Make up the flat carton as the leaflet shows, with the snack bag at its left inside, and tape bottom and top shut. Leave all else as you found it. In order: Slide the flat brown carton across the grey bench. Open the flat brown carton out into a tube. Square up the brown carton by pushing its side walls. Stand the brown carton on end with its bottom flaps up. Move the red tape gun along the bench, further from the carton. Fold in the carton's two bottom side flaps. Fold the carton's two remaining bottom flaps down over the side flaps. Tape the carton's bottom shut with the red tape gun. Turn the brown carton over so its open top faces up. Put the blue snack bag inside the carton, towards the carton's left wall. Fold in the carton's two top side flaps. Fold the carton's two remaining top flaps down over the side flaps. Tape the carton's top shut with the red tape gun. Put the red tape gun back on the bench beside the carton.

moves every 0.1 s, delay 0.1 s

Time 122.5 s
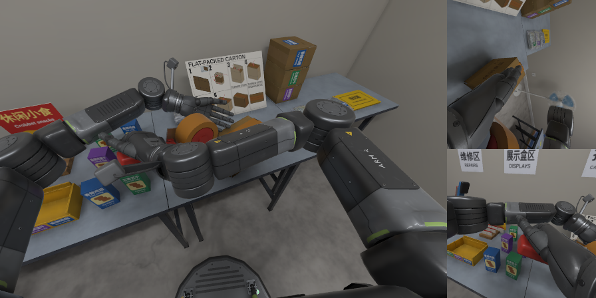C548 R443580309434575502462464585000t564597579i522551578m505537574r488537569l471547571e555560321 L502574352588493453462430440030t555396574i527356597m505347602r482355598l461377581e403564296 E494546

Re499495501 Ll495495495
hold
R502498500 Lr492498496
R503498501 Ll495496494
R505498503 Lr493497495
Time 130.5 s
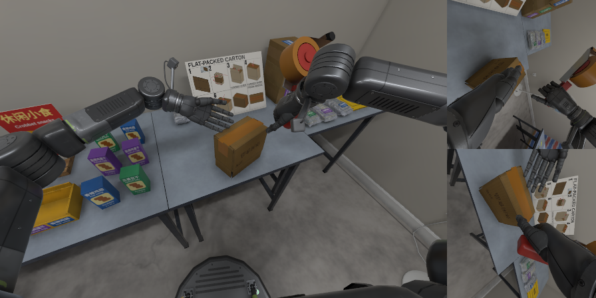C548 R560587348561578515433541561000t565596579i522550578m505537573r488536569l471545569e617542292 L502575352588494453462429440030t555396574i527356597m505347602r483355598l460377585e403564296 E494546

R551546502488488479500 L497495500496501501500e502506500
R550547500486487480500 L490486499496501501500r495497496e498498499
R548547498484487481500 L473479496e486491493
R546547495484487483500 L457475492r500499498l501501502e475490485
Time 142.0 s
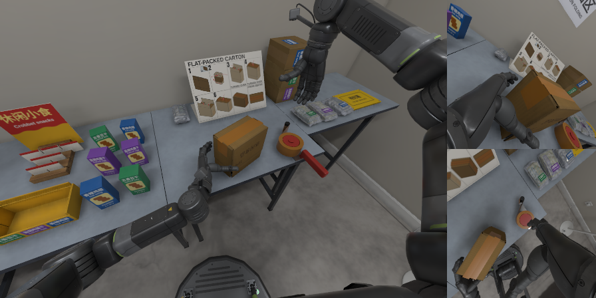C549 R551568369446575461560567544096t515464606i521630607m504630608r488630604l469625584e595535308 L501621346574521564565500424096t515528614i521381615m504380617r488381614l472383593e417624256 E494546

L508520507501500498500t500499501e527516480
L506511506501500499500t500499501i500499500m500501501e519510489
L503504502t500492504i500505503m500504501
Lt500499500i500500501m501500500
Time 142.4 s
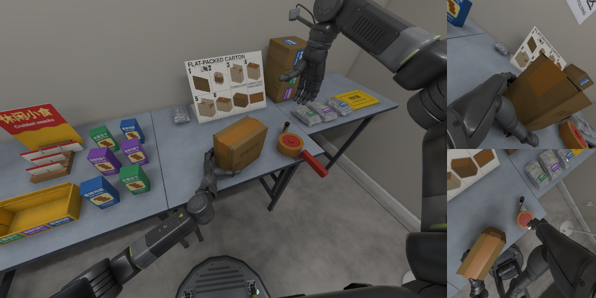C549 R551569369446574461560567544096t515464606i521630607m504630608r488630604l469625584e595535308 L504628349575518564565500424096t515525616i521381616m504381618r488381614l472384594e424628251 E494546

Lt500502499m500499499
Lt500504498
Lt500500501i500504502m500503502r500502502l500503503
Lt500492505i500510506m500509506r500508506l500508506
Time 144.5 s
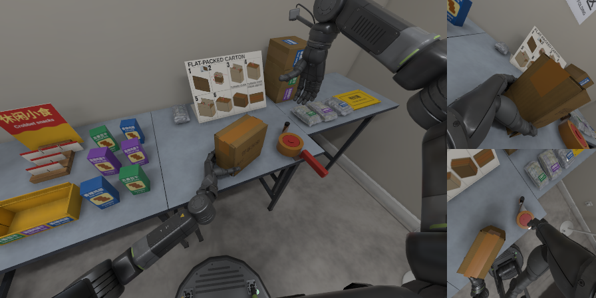C549 R551569369446574460560567543096t515464606i521630607m504630608r488630604l469625584e595535308 L504627349574518565566500425096t516512623i521393623m504398625r488399622l473401605e424628251 E494546

L499468499502500501500t497490502
L499470499504501503500e495494511
L500474500510502506500e494494511
L501478500515503509500
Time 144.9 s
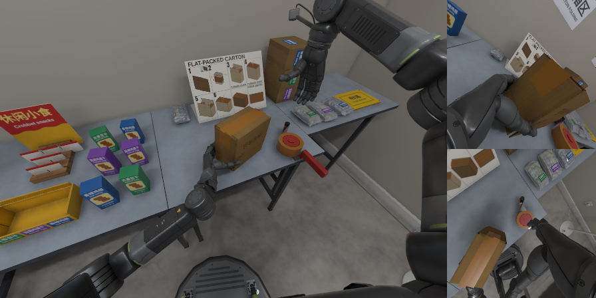C549 R551568369446575461560567544096t515464606i521630607m504630608r488630604l469625584e595535308 L504615349574517565565507424096t515512623i521393623m504398625r488399622l473401605e422626255 E494546

L501481501518503512500
L501482500519503514500t498491502
L501482500520503514500e492494507
L501483500520503514500
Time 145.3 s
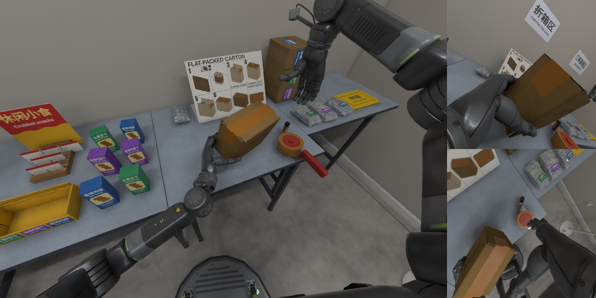C549 R551568369446574461560567544096t515464606i521630607m504630608r488630604l469625584e595535308 L505608350574514566557538427096t514513622i521393623m504398626r488399622l473401605e420625257 E494546

L500483501520503514500
L501483500520504514500
L500484500520504514500
L500484499519503515500
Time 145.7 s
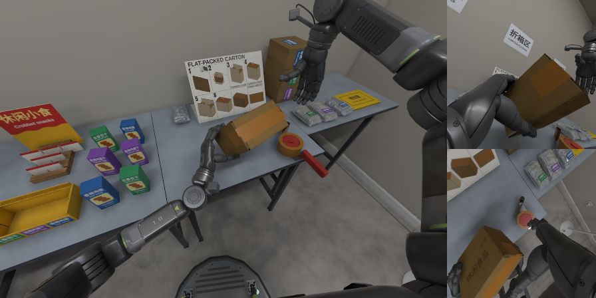C549 R551569369446574461560567544096t515464606i521630607m504630608r488630604l469625584e595535308 L505602350575511565543567440096t514513622i521394623m504398626r488399622l473401605e416622260 E494546

L500484499519502515500e486486516
L500484498519502515500
L499485498519502515500t500491502i499506502l499500500
L499484498519503515500
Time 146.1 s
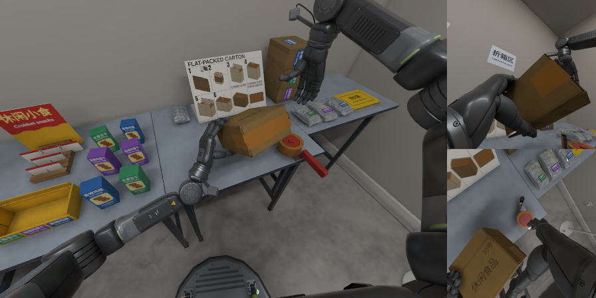C549 R551568369446574460560567544096t515464606i521630607m504630608r488630604l469625584e595535308 L505596350574510566524588459096t514513622i521394623m504399626r488399622l472401605e411616266 E494546

L500485498519503515500
L500485498519502516500
L500486497519502516500
L499486498519502516500
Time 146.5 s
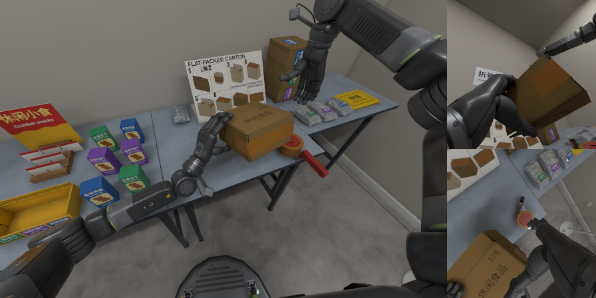C549 R551568369446574461560567544096t515464606i521630607m504630608r488630604l469625584e595535307 L506590350574510567501599484096t515513622i521393623m504399626r488399622l472402605e405608272 E494546

L499488498518502516500
L500489498518502516500
L500491498518503516500
L500491498517503516500
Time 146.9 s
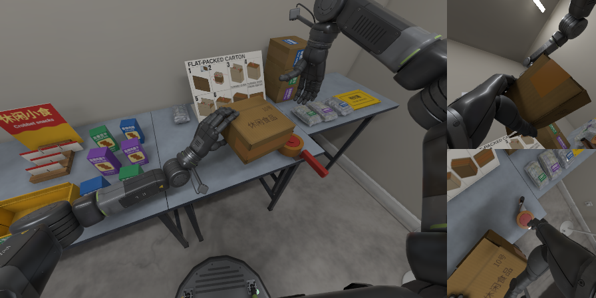C549 R551568369446575461560567544096t515464606i521630607m504630608r488630604l469625584e595535307 L506587349574510567479597509096t515513622i521393623m504399626r488400622l472402605e400598278 E494546

L499494498511502510500
L499497498504500504500
hold
hold
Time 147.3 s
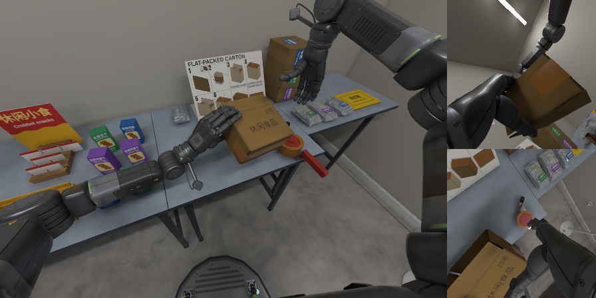C549 R551568369446575461560567544096t515464606i521630607m504630608r488630604l469625584e595535307 L506585349573511567469593519096t515513622i521393623m504399626r488400622l472402605e398593280 E494546

hold
L500496498507501506500e496483508
L500493498514502513500e493469514
L500492498517503517500e491460516
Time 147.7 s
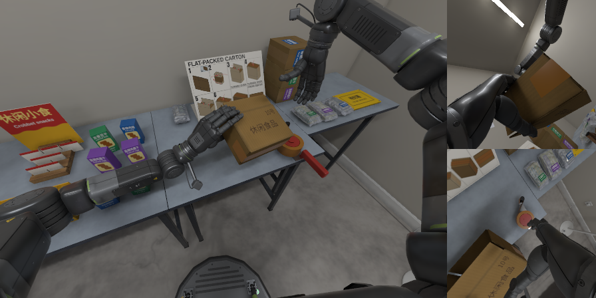C549 R551568369446575461560567544096t515464606i521630607m504630608r488630604l469625584e595535307 L506584349573511567462588527096t515513622i521393623m504399626r488400622l472402605e397588283 E494546

L500495498517503517500e493462514
L500496498518503517500e495460514
L500497498518503518500t498491502i500506502l501499500e497457513
L500499498517503518500e500458512
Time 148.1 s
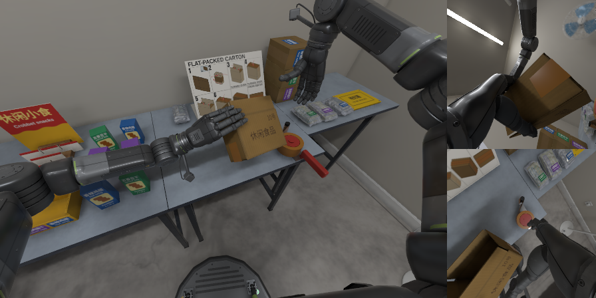C549 R551568369446575460560567544096t515464606i521630607m504630608r488630604l469625584e595535307 L506583348573512567444567548096t515513622i521393623m504399626r488400622l472401605e395572288 E494546

L500500498517503518500l500499499e502459510
L500503498516503517500e505459510
L499503499517503517500t498491502l499494497e507458509
L499505499517503518500l499493496
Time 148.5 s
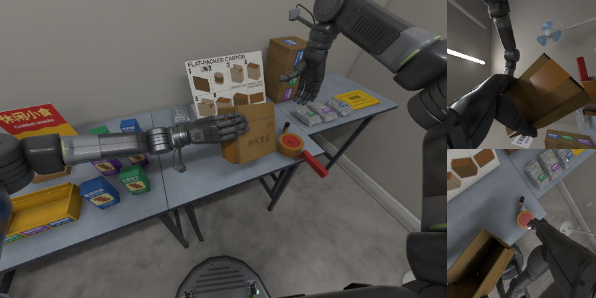C549 R551569369446575460560567544096t515464606i521630607m504630608r488630604l469625584e595535307 L506585348573514567433539564096t515513622i521393623m504399626r488399622l472399604e396556292 E494546

L500504499517504518500
L501506498515504517500l500501500e508472504
L501508499513503515500l500502501e511474505
L502514501508502511500l500502501e514483507
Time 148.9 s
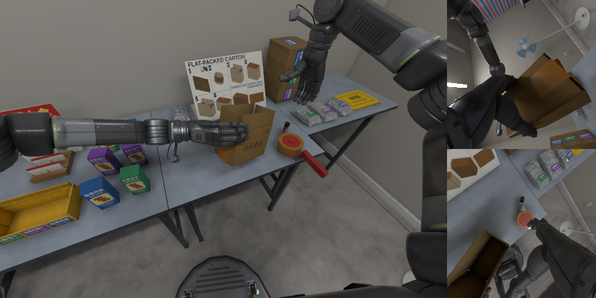C549 R551569369446575460561567543096t515464606i521630607m504630608r488630604l469625584e595535307 L506588348572517567431508572096t515513622i521393623m504399626r488399622l473399604e399544294 E494546

L503518502504501508500l500501501e514494508
L503523502500501506500e511503507
L501524500498500504500
L498524498496500503500
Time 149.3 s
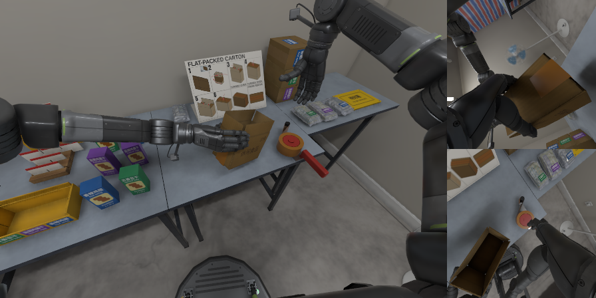C549 R551568369446574461560567544096t515464606i521630607m504630608r488630604l469625584e595535307 L508597349571522566432500573096t515513622i521393623m504399626r488399622l473400605e403544296 E494546

L495522495496500503500
L494521493497500504500
L494522493497500504500
L495521494497500503500l499499499
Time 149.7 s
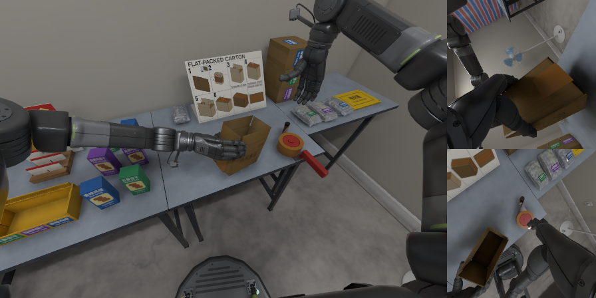C549 R551568369446575461560567544096t515464606i521630607m504630608r488630604l469625584e595535307 L506606347570529565432500573096t514513622i521394623m503399626r487399622l473399604e404546297 E494546

L495519496497500502500
L495517496498500502500t500491502i500503501l499497498
L496514496498500502500l499496498
L498509497
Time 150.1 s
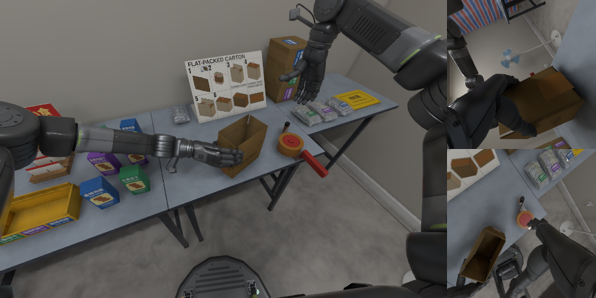C549 R551569369446574460560567543096t515464606i521630607m504630608r488630604l469625584e595535307 L504614346569533564432500573096t515512623i521395624m503399626r487399622l472395602e405549298 E494546

L499503498t499491502l500501500
Li499502501l500504502
hold
Lm502506501l500501501
Lt499496501i500502500m501503500r500502500
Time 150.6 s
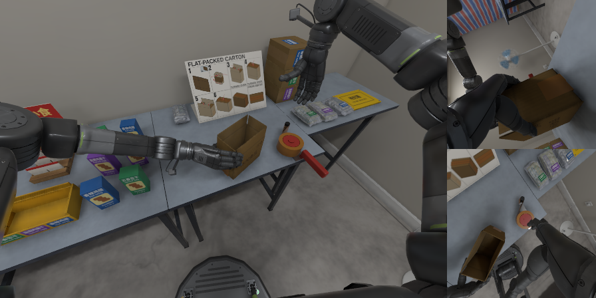C549 R551568369446575461560567544096t515464606i521630607m504630608r488630604l469625584e595535307 L504615346569533564432501573096t515512623i521394624m503399626r487399622l472396602e405549298 E494546

Lt499500500i500501500m499500500r500499500l500500499
Lt500501500i500499500m499499500l500500499
Lt500501500i500498499m500498500r500498500l500498499
Lt500501500i500498499m500498500r500498500l500497498
Lt500501500i500497498m500497500r500497500l500497498
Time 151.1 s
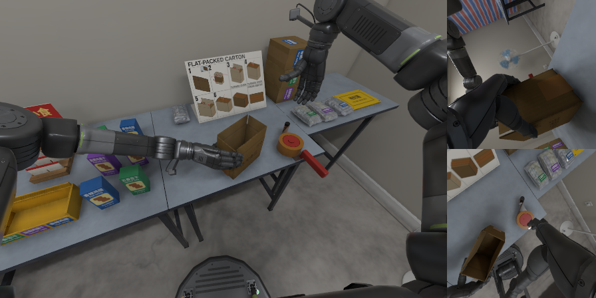C549 R551568369446574461560567544096t515464606i521630607m504630608r488630604l469625584e595535307 L504615346569533564432500573096t515515622i521392623m503397626r487397622l472394601e405549298 E494546

Lt500507496i500491494m500492496r500491497l500492494
Lt500512494i500488492m501487493r501491495l499489491
Lt501511493i500485490m501489493r501488493l498488489
Lt505508495i500490494m501490494l499492493
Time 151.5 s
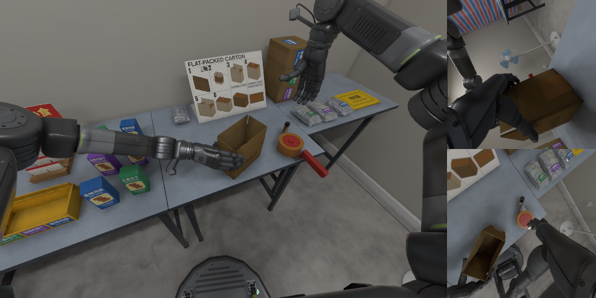C549 R551568369446575461560567544096t515464606i521630607m504630608r488630604l469625584e595535307 L504615346569534564432500573096t515524618i521382616m503386621r488388618l471384593e405549298 E494546

Lt500502497i500497498r500492495l500497497
Lt497500499i500502501l501501501
Lt497499500i500504503m500499499l501503503
hold
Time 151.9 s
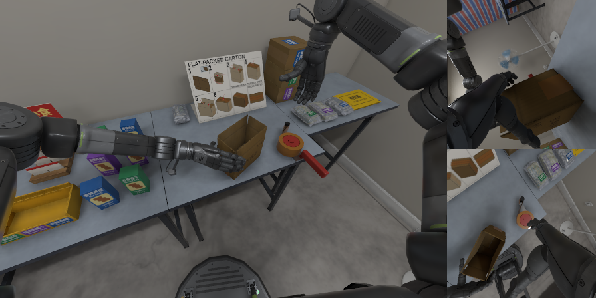C549 R551568369446574461560567544096t515464606i521630607m504630608r488630604l469625584e595535307 L504615346569534564432500573096t515527614i521377613m504379616r488379613l471380589e405549298 E494546

hold
L491492491499500501500
L482484483498500502500
L477475479497499502500
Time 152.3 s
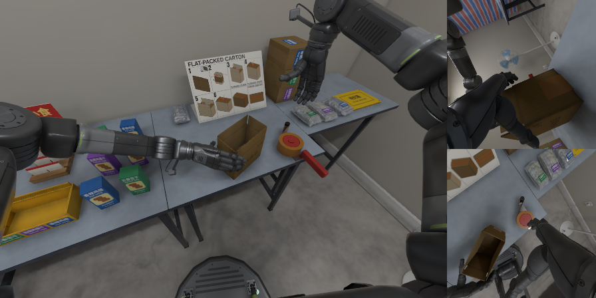C549 R551569369446574460560567543096t515464606i521630607m504630608r488630604l469625584e595535307 L502613344569535564432501573096t515527614i521379615m504379616r488379612l472382591e402545295 E494546

L478470479495498501500
L481460482493497499500e479467478
L483452484491496497500e480465475
L485449489492496494500e483472476
